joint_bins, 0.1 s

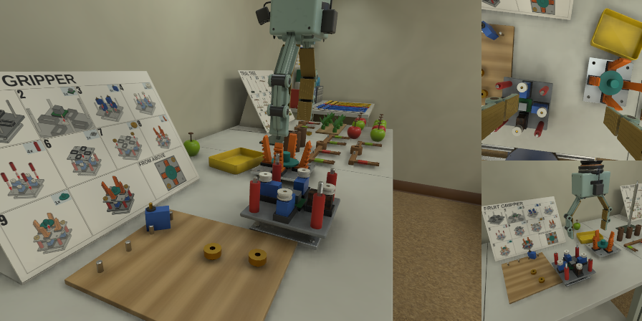R joints 36 43 102 -1 34 -10, 668 -462 170, 1 -2 -100, -42 -91 1, 159. Torso joints 158. Base. Camera 758 120 278, 3 -95 -31, -100 -3 2

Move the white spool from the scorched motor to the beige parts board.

124 126 133 128 126 132 230 128 128 128 128
